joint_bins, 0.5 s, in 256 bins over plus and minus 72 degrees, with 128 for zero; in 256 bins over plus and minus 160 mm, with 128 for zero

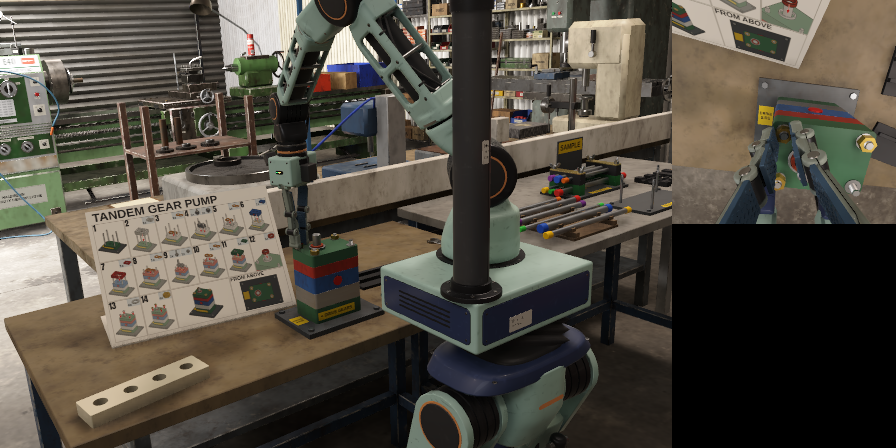R joints -49 31 -45 111 28 50 148, 466 101 191, 0 -1 -100, 37 -93 0, 16. Torso joints 425. Base. Camera -723 800 608, 80 -54 -27, -57 -82 -5

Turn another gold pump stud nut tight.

141 122 146 129 115 124 65 57 128 128 128 128
